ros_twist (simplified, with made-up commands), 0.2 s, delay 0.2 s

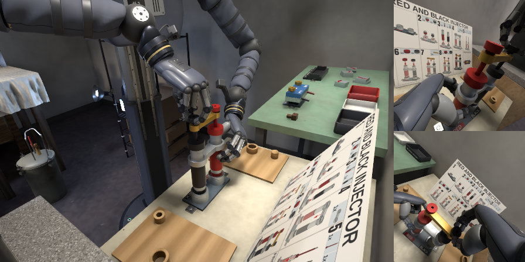R 460 -37 258, 0 0 -100, 83 55 0, 17, tips 15 30 124, 24 64 125, 6 62 124, -10 43 56, -22 42 51. L 426 48 105, 8 -82 -57, -100 -9 -1, 30, tips 16 -25 124, 24 -70 125, 6 -71 124, -10 -43 56, -22 -42 51. Base. Camera 883 -253 475, -78 41 -47, 49 87 -6

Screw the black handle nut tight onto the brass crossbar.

right_twist: {linear: {x: -0.002, y: 0.003, z: 0.000}, angular: {x: -0.01, y: 0.01, z: -1.35}}
right_gripper: {position: 0.002}
right_thumb: {thumb_x: -0.002, thumb_y: -0.012, thumb_z: 0.007}
right_index: {index_x: 0.000, index_y: 0.009, index_z: 0.005}
right_middle: {middle_x: 0.000, middle_y: 0.000, middle_z: 0.000}
right_ring: {ring_x: 0.000, ring_y: 0.000, ring_z: 0.000}
right_little: {little_x: 0.000, little_y: 0.000, little_z: 0.000}
left_twist: {linear: {x: 0.000, y: 0.000, z: 0.000}, angular: {x: 0.00, y: 0.00, z: 0.00}}
left_gripper: {position: 0.015}
left_thumb: {thumb_x: 0.000, thumb_y: -0.005, thumb_z: -0.003}
left_index: {index_x: 0.000, index_y: 0.000, index_z: 0.000}
left_middle: {middle_x: 0.000, middle_y: 0.000, middle_z: 0.000}
left_ring: {ring_x: 0.000, ring_y: 0.000, ring_z: 0.000}
left_little: {little_x: 0.000, little_y: 0.000, little_z: 0.000}
cmd_vel: {linear: {x: 0.000, y: 0.000}, angular: {z: 0.00}}
